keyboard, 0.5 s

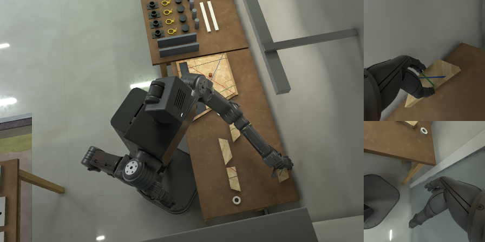R -128 1553 211, -28 95 16, 83 32 -46, 81, tips 13 -10 103, 18 89 104, 3 90 105, -11 90 102, -24 88 86. L 488 1556 355, 0 100 0, -100 0 -7, 43, tips 12 -12 104, 20 -68 105, 5 -68 105, -9 -35 47, -18 -35 43. Base. Camera 1645, -2 93 38, 100 3 0

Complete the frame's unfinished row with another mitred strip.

R> w1 L> w1 x14 B -25 -23 8.0
